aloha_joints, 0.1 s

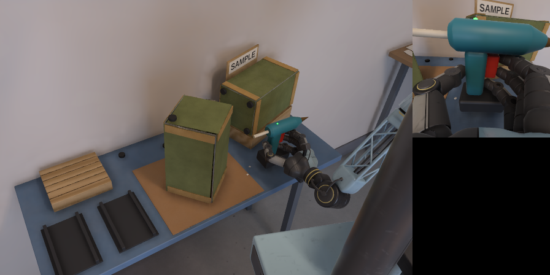R joints 46 77 25 129 129 84 -124, 676 -24 117, 95 31 -2, 31 -95 1, 56, tips 0 -41 175, 30 39 178, 0 38 178, -30 16 178. Torso joints 570. Base. Camera -243 426 986, 74 -16 -65, -19 -98 3
[0.809, 1.340, 0.432, 2.258, 2.256, 1.459, -2.165, 0.37, 0.000, -0.041, 0.175, 0.030, 0.039, 0.178, 0.000, 0.038, 0.178, -0.030, 0.016, 0.178, 0.570, 0.000, 0.000, 0.000]

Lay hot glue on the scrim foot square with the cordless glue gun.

[0.807, 1.288, 0.333, 2.167, 1.950, 1.412, -1.984, 0.27, 0.000, -0.032, 0.174, 0.030, 0.035, 0.177, 0.000, 0.035, 0.177, -0.030, 0.010, 0.176, 0.572, 0.000, 0.000, 0.000]
